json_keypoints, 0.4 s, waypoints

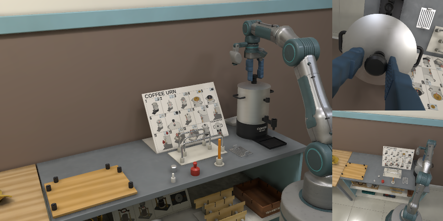R 610 -86 1129, 0 -1 -100, 5 100 -1, 44. Base. Camera -736 950 1550, 87 -37 -33, -40 -92 -4
{"arm": {"points": [610.0, -84.2, 1248.9, 608.5, -117.5, 1129.3, 611.6, -53.8, 1128.5]}, "base": [0.0, 0.0, 0.000]}

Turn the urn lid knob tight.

{"arm": {"points": [593.5, -91.7, 1249.3, 618.0, -113.8, 1129.6, 570.0, -71.7, 1129.0]}}
